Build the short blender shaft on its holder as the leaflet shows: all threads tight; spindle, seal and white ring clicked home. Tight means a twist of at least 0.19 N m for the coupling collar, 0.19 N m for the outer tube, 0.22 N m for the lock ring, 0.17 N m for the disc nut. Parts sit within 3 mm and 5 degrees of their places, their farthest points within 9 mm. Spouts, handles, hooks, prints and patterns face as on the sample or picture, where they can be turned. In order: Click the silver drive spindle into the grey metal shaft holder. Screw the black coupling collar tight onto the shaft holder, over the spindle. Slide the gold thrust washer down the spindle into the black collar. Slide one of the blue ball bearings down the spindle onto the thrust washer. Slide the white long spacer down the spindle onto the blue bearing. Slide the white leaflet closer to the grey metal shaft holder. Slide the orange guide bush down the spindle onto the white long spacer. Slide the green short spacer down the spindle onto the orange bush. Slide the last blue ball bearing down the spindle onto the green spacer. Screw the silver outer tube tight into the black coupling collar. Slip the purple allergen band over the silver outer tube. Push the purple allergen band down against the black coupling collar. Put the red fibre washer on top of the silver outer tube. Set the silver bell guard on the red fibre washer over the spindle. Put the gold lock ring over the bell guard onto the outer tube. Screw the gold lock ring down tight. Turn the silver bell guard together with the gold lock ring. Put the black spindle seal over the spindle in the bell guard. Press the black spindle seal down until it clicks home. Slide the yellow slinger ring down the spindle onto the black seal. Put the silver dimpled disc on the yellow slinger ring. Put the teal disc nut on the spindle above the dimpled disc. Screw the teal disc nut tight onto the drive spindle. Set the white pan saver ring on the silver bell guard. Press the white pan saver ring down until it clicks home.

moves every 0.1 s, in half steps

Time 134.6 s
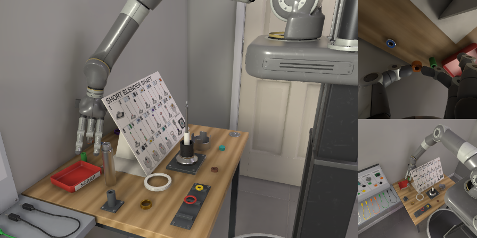C522 R411617498478597494521499402018t500477658i530599675m500518660r470607671e493478504

R500454500i500496502
R500454500
R500454500
R500454500
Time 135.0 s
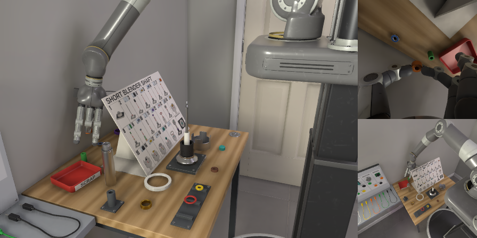C522 R411607498478597494521499402018t500477658i530595676m500518660r470607671e495470504

R500454500
R500452500
R500452500
R502454500
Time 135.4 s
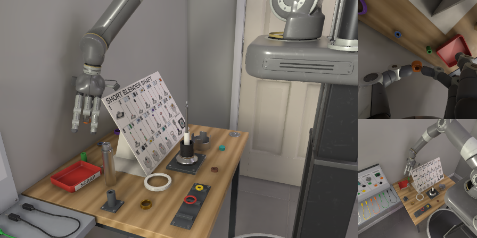C522 R411597497478597494521499402018t500477658i530595676m500518660r470607671e498463504

R500456500
R500454500
R500454500
R500454500
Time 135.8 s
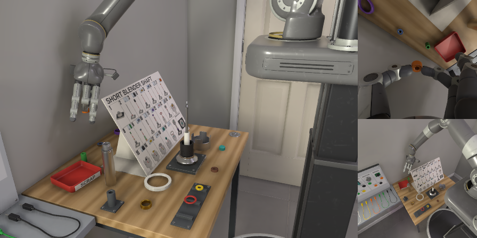C522 R411586497478597494521498402018t500477658i530595676m500518660r470607671e501456503

R500454500
R500454500
R500454500
R500454500
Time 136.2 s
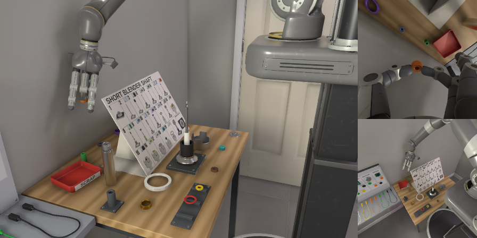C522 R411576497478597494521499402018t500477658i530595676m500518660r470607671e504450503

R500454500
R502454500
R500454500
R500454500
